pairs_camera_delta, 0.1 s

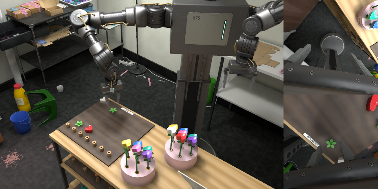R -160 39 1511, 0 80 60, -93 22 -30, 49. L 439 -43 1263, -1 80 60, -100 -5 6, 110. Camera 1043, 0 -80 -60

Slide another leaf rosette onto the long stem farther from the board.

R: position x=-8 y=+17 z=+43 rotation rx=+0.5 ry=+1.4 rz=+1.2 grip=+1 | L: position x=+0 y=+1 z=+0 rotation rx=+0.0 ry=+0.0 rz=-0.1
